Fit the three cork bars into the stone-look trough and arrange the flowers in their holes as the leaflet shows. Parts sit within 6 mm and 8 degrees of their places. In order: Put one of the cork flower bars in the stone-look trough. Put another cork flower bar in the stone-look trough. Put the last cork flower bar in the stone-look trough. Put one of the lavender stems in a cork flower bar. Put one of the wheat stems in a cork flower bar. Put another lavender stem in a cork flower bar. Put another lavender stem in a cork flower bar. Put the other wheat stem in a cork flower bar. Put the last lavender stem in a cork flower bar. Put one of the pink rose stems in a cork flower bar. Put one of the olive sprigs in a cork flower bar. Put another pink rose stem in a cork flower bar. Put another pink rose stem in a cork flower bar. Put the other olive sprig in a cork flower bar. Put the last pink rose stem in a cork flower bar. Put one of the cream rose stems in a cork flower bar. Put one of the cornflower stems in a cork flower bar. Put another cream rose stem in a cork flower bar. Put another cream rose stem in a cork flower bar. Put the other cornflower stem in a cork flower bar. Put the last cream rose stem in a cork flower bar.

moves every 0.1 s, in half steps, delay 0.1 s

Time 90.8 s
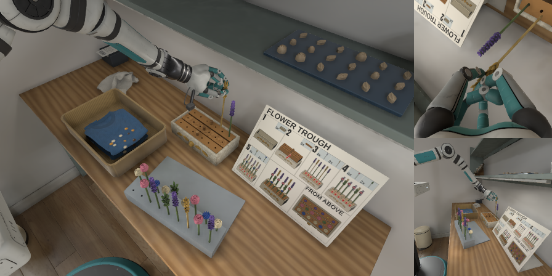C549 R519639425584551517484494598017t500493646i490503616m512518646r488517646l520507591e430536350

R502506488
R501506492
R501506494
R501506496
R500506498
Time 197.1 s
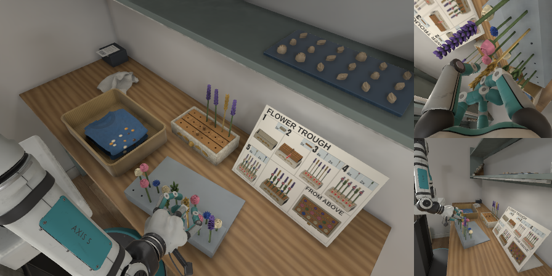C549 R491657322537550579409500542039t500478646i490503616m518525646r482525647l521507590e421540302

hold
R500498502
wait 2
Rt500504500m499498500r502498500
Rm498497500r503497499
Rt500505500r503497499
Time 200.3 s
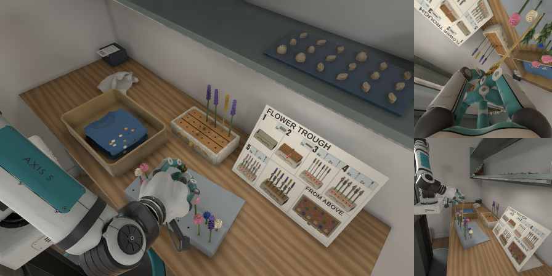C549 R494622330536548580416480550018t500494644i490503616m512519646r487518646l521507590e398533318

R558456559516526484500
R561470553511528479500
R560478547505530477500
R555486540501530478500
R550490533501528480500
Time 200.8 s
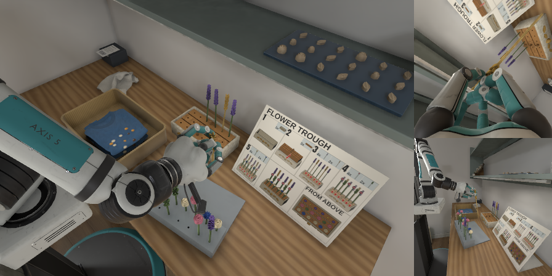C549 R509613343560534572426488567018t500494644i490503616m512519646r487518646l521507590e393532320

R544494529500526484500
R539496526498524486500
R533498525498522488500
R527498522499522490500
R523500520499520492500
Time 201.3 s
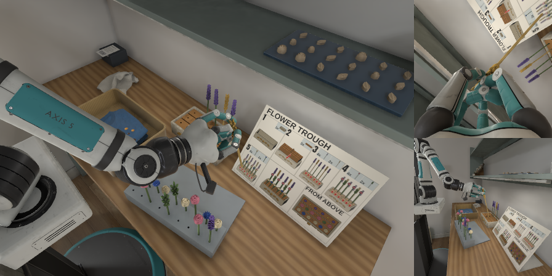C549 R522611352580524555444498583018t500494644i490503616m512519646r487518646l521507590e393532321

R521500519501518492500
R518498519501518492500
R516498518501518492500
R512496516501516494500
R510498516501516494500
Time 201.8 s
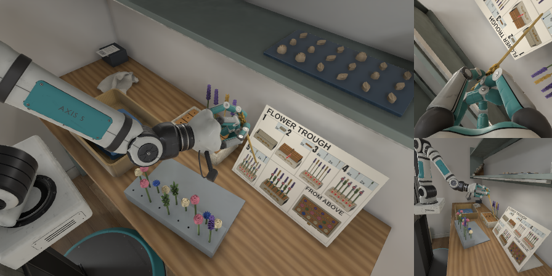C549 R527611357589518541458501591018t500494644i489503616m512519646r487518646l521507590e395532322

R508498515503516494500
R506498515503516494500
R504498515503518494500
R502498512501516494500
R501498506501510496500
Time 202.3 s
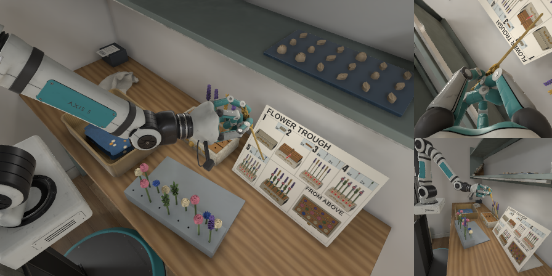C549 R529611361596513527473502596018t500494644i489503616m512519646r487518646l521507590e398533324

hold
hold
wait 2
R498498498
R499498496
hold
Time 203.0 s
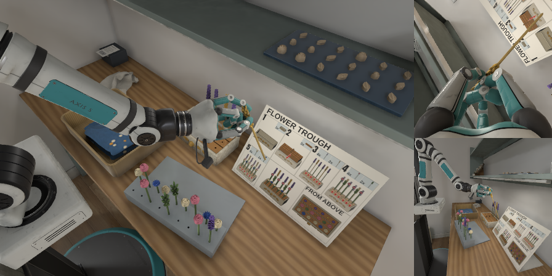C549 R529610361596512525474501597018t500494644i489503616m512519646r487518646l521507590e398533324

hold
hold
R497498506501508496500
R494498513503516494500
R490498517503520494500
R486496516501522492500
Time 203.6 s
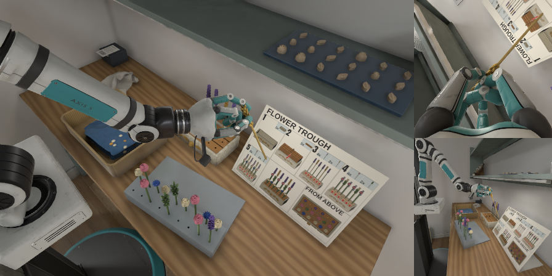C549 R528610362598510520480501598018t500494644i489503616m512519646r487518646l521507590e399533325

R478496515501524492500
R471498516503524492500
R461496519503524490500
R450494523501524492500
R437494529503524494500
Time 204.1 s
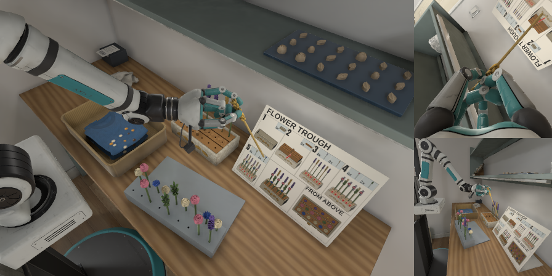C549 R521609367600502498502500600018t500494644i489503616m512519646r487518646l521507590e401533329

R426494538505520497500
R418494551506510501500
R417494559508500503500
R420496565509494507500
R427498574509490509500
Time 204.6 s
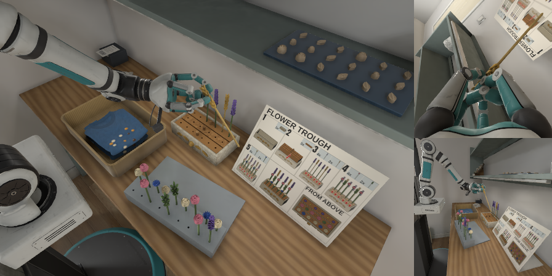C549 R500608379599501485515496599018t500494644i489503616m512519646r487518646l521507590e397533332

R438502582509488509500
R447508587508488511500
R460516593508490515500
R474522597505492519500
R490530598501490522500
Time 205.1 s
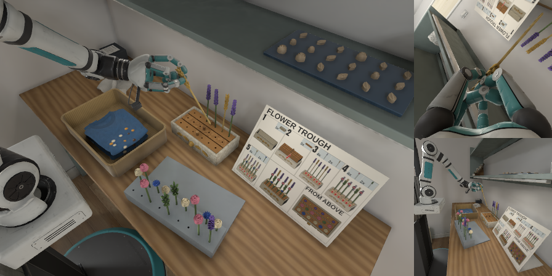C549 R483611406599515495507489599018t500494644i489503616m512519646r487518646l521507590e396534339

R503536595499488524500
R513538593498486526500
R521540590496482528500
R533542583494478529500
R541542579494476527500
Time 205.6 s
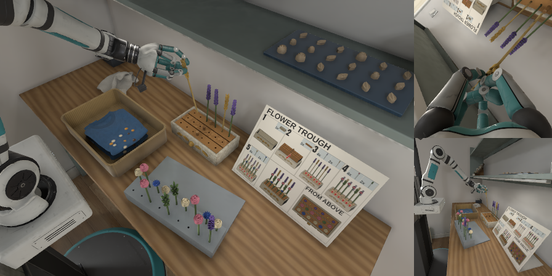C549 R485623433592538506497493600018t500494644i489503616m512519646r487518646l521507590e401539353

R545538565493478521500
R544534549492480515500
R531530527495486509500
R517528508497494504500
R506528499
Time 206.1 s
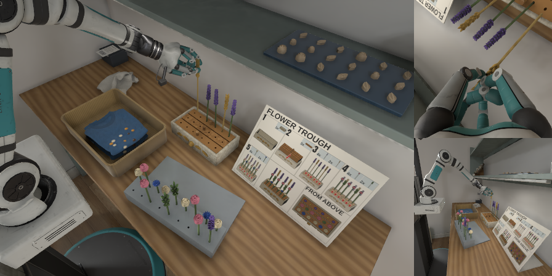C549 R495634448583553517482498598018t500494644i489503616m512519646r487518646l521507590e408544361

R501526496
R501514496
R501504496
hold
hold
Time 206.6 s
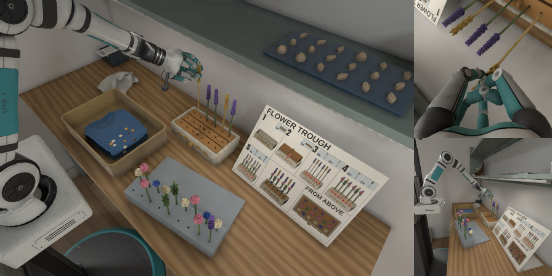C549 R495639448583553517481498598018t500494644i489503616m512519646r487518646l521507590e409545363

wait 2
R504500501
R510502503
R512504504
R508504501
R504504499
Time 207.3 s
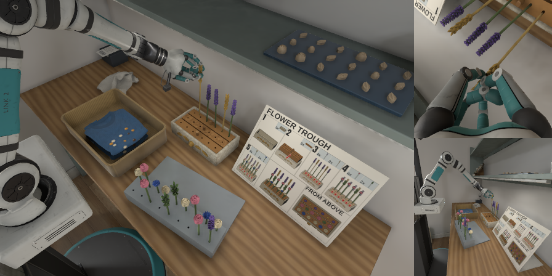C549 R497640449583553517482498598018t500494644i489503616m512519646r487518646l521507590e410546365

R502504498
R502506498
R500506498
R500504498
R501504496
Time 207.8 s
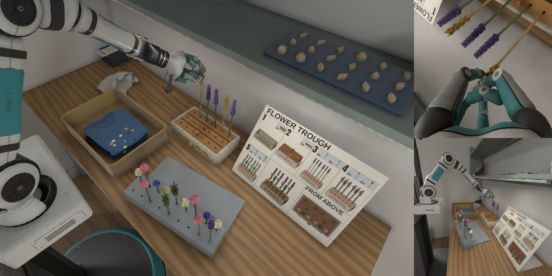C549 R498642449583553517482498598018t500494644i489503616m512519646r487518646l521507590e411547366

R501504496
R499504496
R498502498
hold
hold
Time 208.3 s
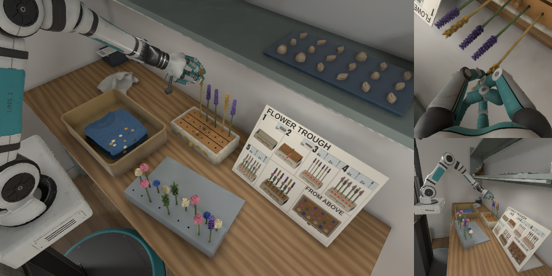C549 R498643449583553517481498598018t500494644i489503616m512519646r487518646l521507590e411547366

R501498496
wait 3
R499502494502500498500
R495506489504500499500
R494512487504500499500
R495514489504500499500
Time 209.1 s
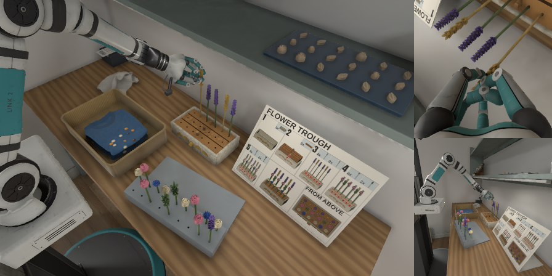C549 R497645448584552518481496598018t500494644i489503616m512519646r487518646l521507590e411547366

R497518492504500499500
R499522494
R501522496
R501520496
R501514496
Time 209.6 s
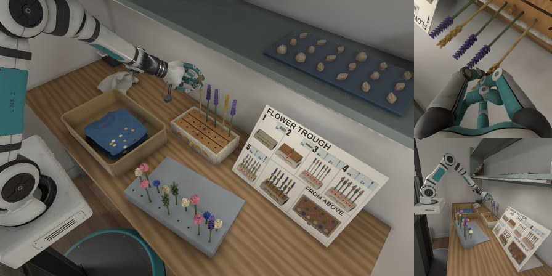C549 R497651447584551519481494598018t500494644i489503616m512519646r487518646l521507590e412549369

R501510496
R500506498
R498504498
hold
hold
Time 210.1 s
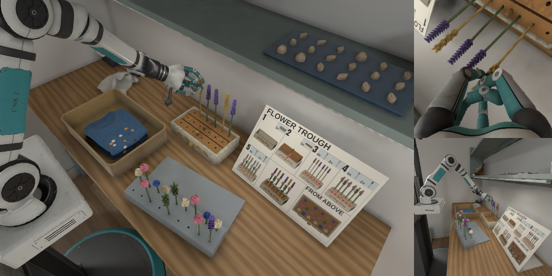C549 R497653447584551519481494598018t500494644i489503616m512519646r487518646l521507590e413550370

hold
R501498496
hold
R501498496
hold
R501496496
hold
R501498496
Rt500496500m502502500r498502500
Rt500495501
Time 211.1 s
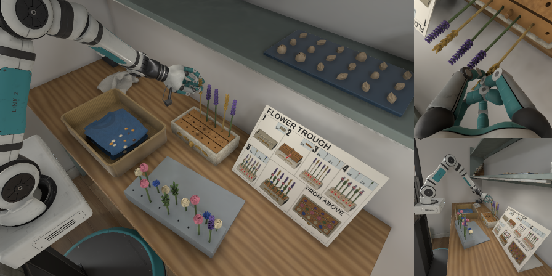C549 R497653447584551519481494598018t500494644i489503616m512519646r487518646l521507590e413550370

Rt500495501m502502500
Rt500495501m502502500r498502500
Rt500495501m502502500r498502500
Rt500495501m503503500r498503500
Rt500495501m503503501r498503501
